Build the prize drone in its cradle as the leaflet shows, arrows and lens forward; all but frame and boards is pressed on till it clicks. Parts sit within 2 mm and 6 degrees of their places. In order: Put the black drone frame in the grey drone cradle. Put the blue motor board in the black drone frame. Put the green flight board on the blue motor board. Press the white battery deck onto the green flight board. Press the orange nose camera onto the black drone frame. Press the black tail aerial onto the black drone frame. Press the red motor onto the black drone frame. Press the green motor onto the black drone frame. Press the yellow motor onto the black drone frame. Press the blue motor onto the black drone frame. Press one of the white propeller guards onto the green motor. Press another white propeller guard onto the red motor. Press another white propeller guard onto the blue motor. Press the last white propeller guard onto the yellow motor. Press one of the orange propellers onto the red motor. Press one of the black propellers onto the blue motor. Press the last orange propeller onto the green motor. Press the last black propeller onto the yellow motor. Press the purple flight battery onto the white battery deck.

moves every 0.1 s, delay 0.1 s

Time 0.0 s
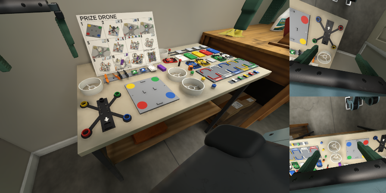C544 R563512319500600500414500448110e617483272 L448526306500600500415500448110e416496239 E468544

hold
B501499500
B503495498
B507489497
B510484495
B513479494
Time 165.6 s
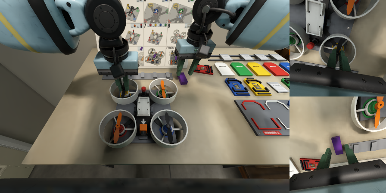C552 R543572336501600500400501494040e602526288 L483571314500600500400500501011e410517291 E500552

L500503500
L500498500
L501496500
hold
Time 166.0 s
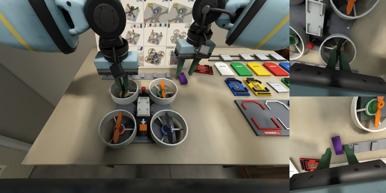C552 R543572336501600500400501494040e602526287 L483571314500600499400500501011e410515291 E500552

hold
hold
R500506500500499501500 L500502500
R500511499 L500503500
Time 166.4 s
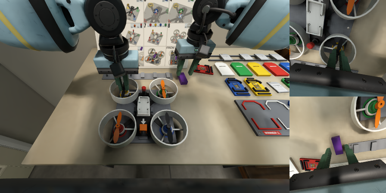C552 R543572336501600500400501494040e603526287 L484570314500600500400500501011e410515291 E500552

R500512499 L500502500
R499510500
R500507500
R500503500
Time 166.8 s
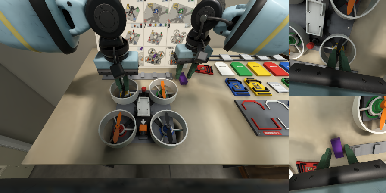C552 R543577336500600500400500493040e603528287 L484571314500600500400500501011e410516291 E500552

R500501500
R500500500500500500460 L500500499500499500513
hold
L500500500
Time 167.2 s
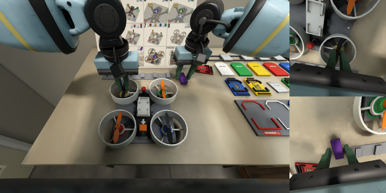C552 R543577336500600500400500493030e603528287 L484571314500600500400500500024e410516291 E500552

hold
R500499500 L500499500
R500492500 L500490500
R500482500e499488499 L498481500e501496499
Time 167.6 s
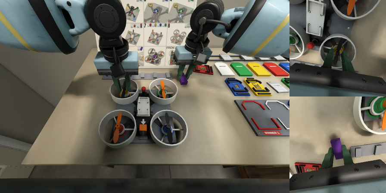C552 R543577336500600500400500493025e603528287 L483570314500600499400500500024e410515291 E500552

R500471499500501500500 L485482500e487492492
R497463497 L469486500e474493486
R486464488500501500500 L457489500e465498482
R474470477500502500500 L452491499e461503479
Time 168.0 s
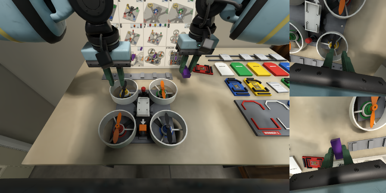C552 R542563335500600500400500494025e601520287 L474563314500600500400500500024e400513285 E500552

R467481469500502500500 L450491499e462504477
R463493465 L451491499e465505476
R462499464499502500500 L456492500e470504477
R462500464499502500500 L464495500
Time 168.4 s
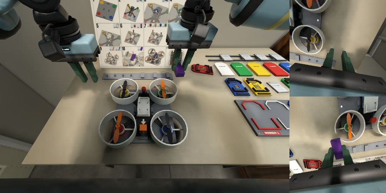C552 R527557321500600501400500497025e595515288 L453559314501600500400501500024e385515275 E500552

R461499463499502500500 L479497500
R461501463 L494499500
R462506465500501500500
R466512468500502500500e473496505
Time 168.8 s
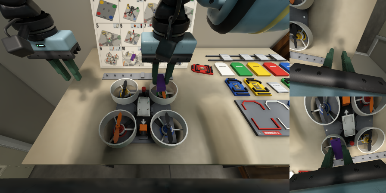C552 R510557305501600500400501500025e583513291 L445558314500600500400500500024e381516273 E500552

R477519478e482501504
R489523490
R497516497
hold
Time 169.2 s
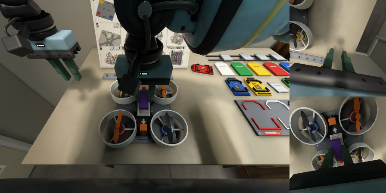C552 R501565297501600500400501501025e578514293 L445558314500600500400500500024e381516273 E500552

hold
R500500500
hold
hold
R500501500500501500500
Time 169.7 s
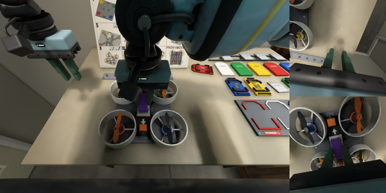C552 R501566297501600500400501501025e578514293 L445558314500600500400500500024e381516273 E500552

R500502500
R501505500
R501508500
R500511500
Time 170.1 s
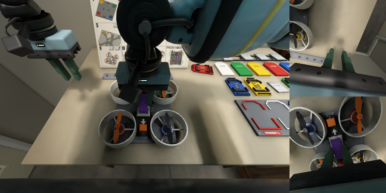C552 R501568297500600501400500502025e578515293 L445558314500600500400500500024e381516273 E500552

R500512500
R500510500
R500509500
R500504500
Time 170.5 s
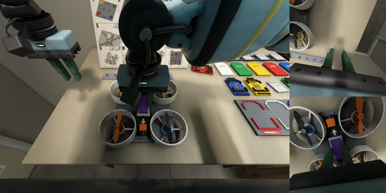C552 R501569297500600501400500502025e578516294 L445558314500600500400500500024e381516273 E500552

R500498500
R500497500
hold
hold
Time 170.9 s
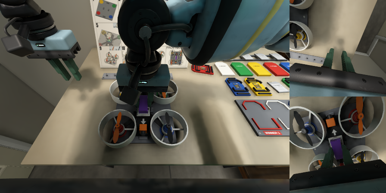C552 R501568297500600500400500502025e578516293 L445558314500600500400500500024e381516273 E500552

hold
R500500500
R500501500500500500515
R500501500
hold
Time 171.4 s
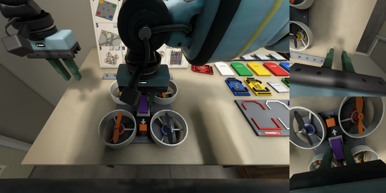C552 R501569297500600500400500502040e578516293 L445558314500600500400500500024e381516273 E500552

hold
R500499500
R500489500
R503479500
R515480500e514487493
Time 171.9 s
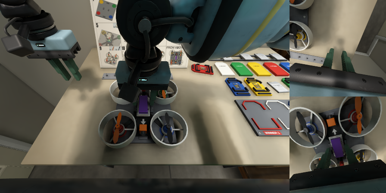C552 R501564297500600500400500502040e578514293 L445558314500600500400500500024e381516273 E500552

R530485500
R542488500
R548489500
R549489500
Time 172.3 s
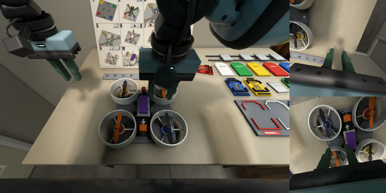C552 R518558297500600500400500502040e594513287 L445558314500600500400500500024e381516273 E500552

R549489500e543502479
R550490500e544502475
R549490499e540504474
R544491500e534506476
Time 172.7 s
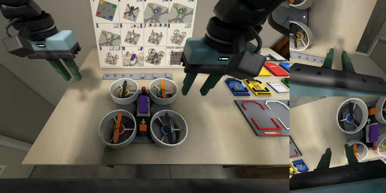C552 R540554296500600500400500502040e613514277 L445558314500600500400500500024e381516273 E500552

R536493500e525505480
R520496500
hold
hold
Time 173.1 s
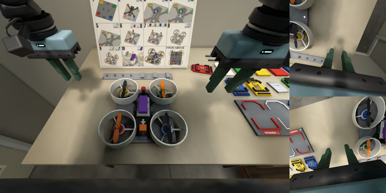C552 R550552296500600500400500502040e620516271 L445558314500600500400500500024e381516273 E500552

hold
hold
hold
R500500500
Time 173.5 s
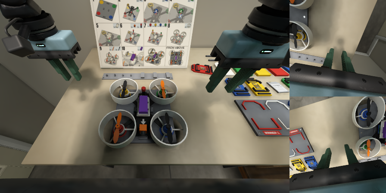C552 R550552296500600500400500502040e620516271 L445558314500600500400500500024e381516273 E500552

hold
hold
hold
hold
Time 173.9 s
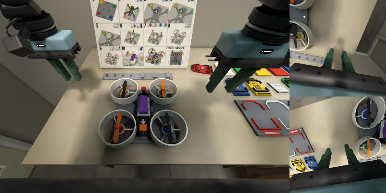C552 R550552296500600500400500502040e620516271 L445558314500600500400500500024e381516273 E500552

done
